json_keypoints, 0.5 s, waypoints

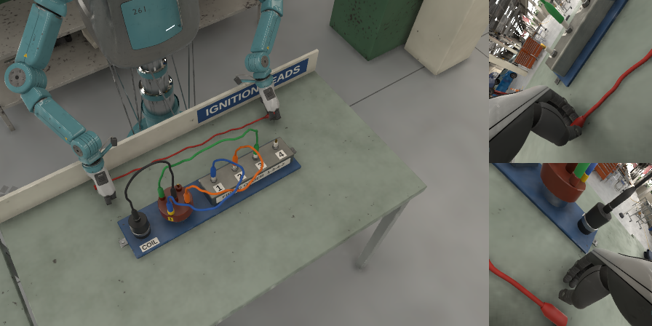R 466 -396 23, -29 -6 -96, 95 -9 -28, 14, tips 15 32 124, 21 61 125, 4 62 125. L 481 259 19, -7 18 -98, -99 9 9, 9, tips 15 -34 124, 22 -58 125, 4 -58 125. Base. Camera 1339 -440 1390, -45 30 -84, 54 84 2
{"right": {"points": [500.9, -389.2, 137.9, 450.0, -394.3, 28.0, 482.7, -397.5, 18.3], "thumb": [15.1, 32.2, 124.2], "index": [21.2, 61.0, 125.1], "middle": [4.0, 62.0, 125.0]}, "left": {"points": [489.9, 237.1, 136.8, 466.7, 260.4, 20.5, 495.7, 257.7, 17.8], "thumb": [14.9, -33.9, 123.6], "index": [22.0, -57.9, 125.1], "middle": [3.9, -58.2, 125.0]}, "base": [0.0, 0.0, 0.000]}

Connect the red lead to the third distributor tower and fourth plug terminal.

{"right": {"points": [522.7, -388.1, 134.7, 467.4, -393.7, 25.6, 513.3, -398.3, 13.1], "thumb": [15.1, 25.2, 124.2], "index": [21.2, 68.0, 125.1], "middle": [4.1, 67.9, 125.2]}, "left": {"points": [514.7, 237.1, 135.0, 489.4, 260.5, 18.9, 522.9, 257.4, 15.8], "thumb": [14.9, -31.1, 124.2], "index": [21.6, -60.9, 125.3], "middle": [3.7, -60.7, 125.1]}, "base": [0.1, 0.0, 0.000]}
